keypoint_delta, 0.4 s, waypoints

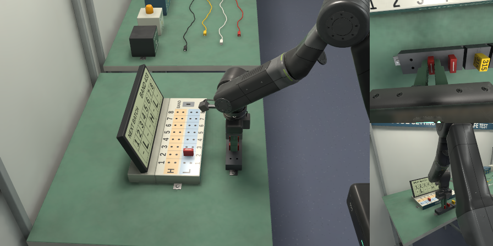R 89 906 972, 0 100 0, 9 0 100, 11. Base. Camera 947, -4 64 77, 100 7 0

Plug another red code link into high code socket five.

R500496500501500511499500489 B500500500
